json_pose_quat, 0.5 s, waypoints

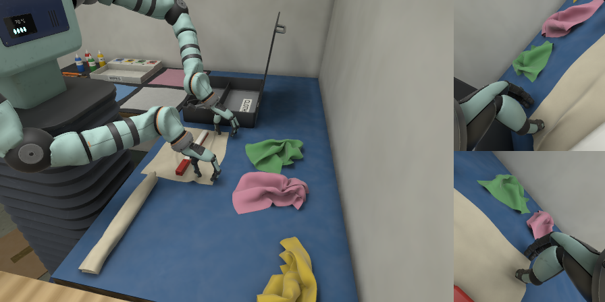R 453 31 19, 4 0 -100, 100 1 4, 29, tips 12 19 104, 18 60 106, 3 60 105. L 448 275 17, 4 0 -100, -100 -2 -4, 34, tips 13 -16 104, 18 -62 105, 3 -63 105. Base. Camera 662 -528 527, -21 79 -58, 97 25 0
{"right": {"position": [0.453, 0.031, 0.019], "rotation": [0.016, 0.702, 0.711, 0.012], "gripper": 0.029, "thumb": [0.012, 0.019, 0.104], "index": [0.018, 0.060, 0.106], "middle": [0.003, 0.060, 0.105]}, "left": {"position": [0.448, 0.275, 0.017], "rotation": [0.014, -0.713, 0.700, -0.015], "gripper": 0.034, "thumb": [0.013, -0.016, 0.104], "index": [0.018, -0.062, 0.105], "middle": [0.003, -0.063, 0.105]}, "base": [0.000, 0.000, 0.000]}

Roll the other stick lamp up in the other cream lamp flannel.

{"right": {"position": [0.454, 0.029, 0.012], "gripper": 0.035, "thumb": [0.013, 0.016, 0.104], "index": [0.018, 0.064, 0.106], "middle": [0.003, 0.064, 0.105]}, "left": {"position": [0.448, 0.276, 0.012], "rotation": [0.015, -0.713, 0.700, -0.016], "gripper": 0.035, "thumb": [0.013, -0.015, 0.104], "middle": [0.004, -0.064, 0.105]}}
